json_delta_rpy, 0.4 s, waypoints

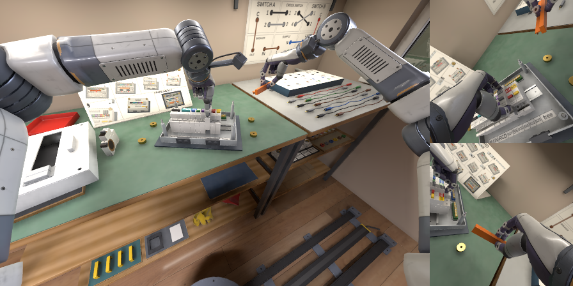R 693 -224 142, 18 16 -97, 71 66 24, 6, tips 15 37 124, 24 57 126, 6 59 125, -10 43 56, -22 42 51. L 596 2 94, 0 0 -100, -99 11 -1, 25, tips 15 -19 124, 15 -73 125, 6 -45 63, -10 -42 56, -22 -41 51. Base. Head -2 41. Camera 134 -3 336, 75 -3 -66, -4 -100 0

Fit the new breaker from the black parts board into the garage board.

{"right": {"position": {"x": -0.1, "y": 0.0, "z": 0.2}, "grip": 0.00, "thumb": {"thumb_x": 3.7, "thumb_y": 17.8, "thumb_z": -6.7}, "index": {"index_x": -1.6, "index_y": -9.9, "index_z": -3.6}, "middle": {"middle_x": -0.1, "middle_y": -7.1, "middle_z": -3.5}, "ring": {"ring_x": -0.1, "ring_y": 0.2, "ring_z": -0.1}, "little": {"little_x": 0.7, "little_y": -0.8, "little_z": 0.7}}, "left": {"position": {"x": -0.7, "y": 0.1, "z": -9.9}, "grip": 0.10, "thumb": {"thumb_x": 1.3, "thumb_y": -18.7, "thumb_z": -3.8}, "index": {"index_x": 2.2, "index_y": 17.8, "index_z": -3.9}, "middle": {"middle_x": 0.0, "middle_y": -0.1, "middle_z": 0.0}, "ring": {"ring_x": -0.1, "ring_y": -0.2, "ring_z": -0.2}, "little": {"little_x": 0.4, "little_y": 0.0, "little_z": -0.1}}}
